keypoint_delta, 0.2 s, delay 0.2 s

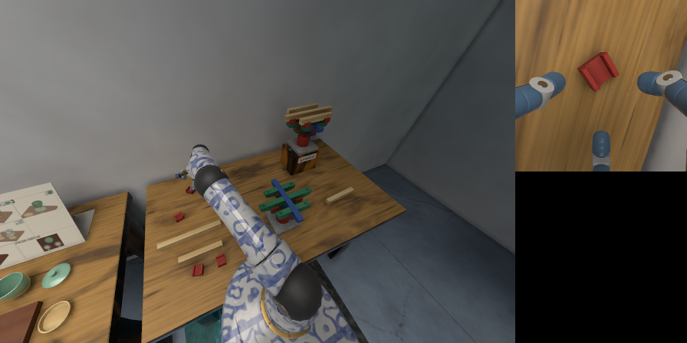R -361 708 631, -42 90 10, -19 -19 96, 70, tips 0 -43 147, 37 22 147, -37 21 147. Base. Head -24 45. Camera 802, 0 70 71, 100 0 0

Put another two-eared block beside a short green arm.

R465534511484498514492488513t500501500i500500501m500500500
